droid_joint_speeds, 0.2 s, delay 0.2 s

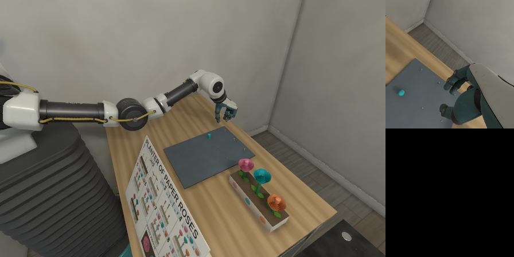R joints 62 18 44 9 -75 2, 665 -427 183, -12 5 -99, 95 -27 -13, 27, tips 15 26 124, 24 68 125, 6 67 125, -10 40 66, -22 39 60. Torso joints 347. Base. Camera 85 -815 697, 54 55 -63, 68 -73 -5

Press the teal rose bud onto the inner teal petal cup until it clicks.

[-0.45, -0.27, 0.27, -0.37, 0.37, 0.44, 0.72, 0.000, 0.000, 0.000, 0.000, 0.000, 0.000, 0.000, 0.000, 0.000, 0.000, 0.000, 0.000, 0.000, 0.000, 0.000, 0.000, 0.000, 0.000, 0.00]
